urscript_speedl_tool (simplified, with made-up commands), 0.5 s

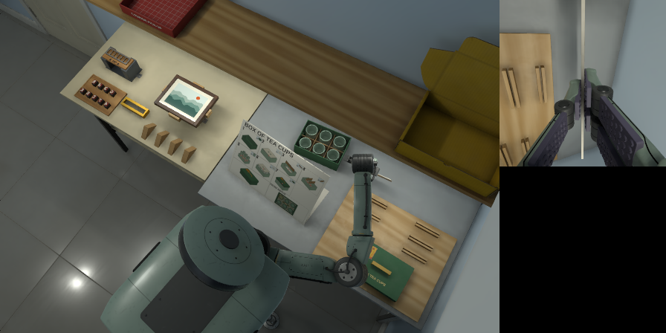R 359 1564 629, 28 92 28, 45 -38 81, 2. Base. Camera 1763, -6 92 39, 100 7 0

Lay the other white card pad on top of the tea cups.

speedl(in_tool([0.225, 0.074, -0.022, -0.26, 0.13, -0.02]), a=5)
rq_move(255)
set_base([0.000, 0.000, 0.000])
